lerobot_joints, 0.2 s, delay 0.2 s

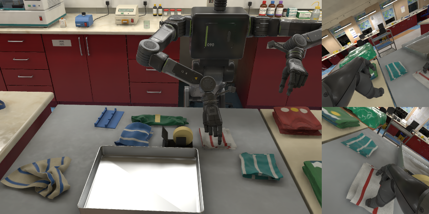R joints 85 27 -107 95 41 -55 92, 539 -44 816, 0 16 -99, 100 2 1, 55, tips 14 -1 124, 15 94 125, 6 44 74, -10 41 66, -21 39 59. L joints 103 67 -101 125 41 -49 81, 511 208 1021, 33 -26 -91, -94 0 -34, 39, tips 15 -10 125, 15 -84 126, 6 -43 75, -10 -40 66, -21 -39 59. Torso joints 277. Base. Camera 1500 -255 1520, -86 -3 -51, -3 100 0
{"right_j1.pos": 85.2, "right_j2.pos": 27.1, "right_j3.pos": -106.7, "right_j4.pos": 95.2, "right_j5.pos": 40.9, "right_j6.pos": -54.9, "right_j7.pos": 91.6, "right_grip.pos": 57, "right_thumb_x.pos": 14.0, "right_thumb_y.pos": -0.7, "right_thumb_z.pos": 124.0, "right_index_x.pos": 14.7, "right_index_y.pos": 93.8, "right_index_z.pos": 125.4, "right_middle_x.pos": 6.1, "right_middle_y.pos": 43.9, "right_middle_z.pos": 74.0, "right_ring_x.pos": -9.7, "right_ring_y.pos": 40.5, "right_ring_z.pos": 65.8, "right_little_x.pos": -21.2, "right_little_y.pos": 38.7, "right_little_z.pos": 59.3, "left_j1.pos": 103.0, "left_j2.pos": 66.7, "left_j3.pos": -100.9, "left_j4.pos": 124.7, "left_j5.pos": 41.4, "left_j6.pos": -49.1, "left_j7.pos": 81.4, "left_grip.pos": 41, "left_thumb_x.pos": 15.1, "left_thumb_y.pos": -9.7, "left_thumb_z.pos": 124.6, "left_index_x.pos": 15.0, "left_index_y.pos": -83.9, "left_index_z.pos": 125.5, "left_middle_x.pos": 6.2, "left_middle_y.pos": -43.4, "left_middle_z.pos": 74.5, "left_ring_x.pos": -9.8, "left_ring_y.pos": -39.8, "left_ring_z.pos": 66.4, "left_little_x.pos": -21.0, "left_little_y.pos": -39.4, "left_little_z.pos": 59.2, "t1.pos": 277.0, "forward.pos": 0.0, "left.pos": 0.0, "turn_left.pos": 0.0}

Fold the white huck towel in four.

{"right_j1.pos": 85.2, "right_j2.pos": 24.4, "right_j3.pos": -106.4, "right_j4.pos": 87.5, "right_j5.pos": 44.9, "right_j6.pos": -54.0, "right_j7.pos": 86.7, "right_grip.pos": 54, "right_thumb_x.pos": 13.3, "right_thumb_y.pos": 1.2, "right_thumb_z.pos": 124.3, "right_index_x.pos": 13.9, "right_index_y.pos": 93.5, "right_index_z.pos": 125.5, "right_middle_x.pos": 6.1, "right_middle_y.pos": 43.8, "right_middle_z.pos": 74.0, "right_ring_x.pos": -9.7, "right_ring_y.pos": 40.5, "right_ring_z.pos": 66.0, "right_little_x.pos": -21.0, "right_little_y.pos": 38.7, "right_little_z.pos": 59.3, "left_j1.pos": 103.1, "left_j2.pos": 66.7, "left_j3.pos": -100.9, "left_j4.pos": 124.6, "left_j5.pos": 41.5, "left_j6.pos": -49.0, "left_j7.pos": 81.4, "left_grip.pos": 40, "left_thumb_x.pos": 15.0, "left_thumb_y.pos": -9.6, "left_thumb_z.pos": 124.6, "left_index_x.pos": 15.1, "left_index_y.pos": -83.4, "left_index_z.pos": 125.5, "left_middle_x.pos": 6.2, "left_middle_y.pos": -43.1, "left_middle_z.pos": 74.1, "left_ring_x.pos": -9.9, "left_ring_y.pos": -39.9, "left_ring_z.pos": 65.8, "left_little_x.pos": -20.7, "left_little_y.pos": -39.4, "left_little_z.pos": 59.2, "t1.pos": 276.7, "forward.pos": 0.1, "left.pos": -0.1, "turn_left.pos": 0.0}
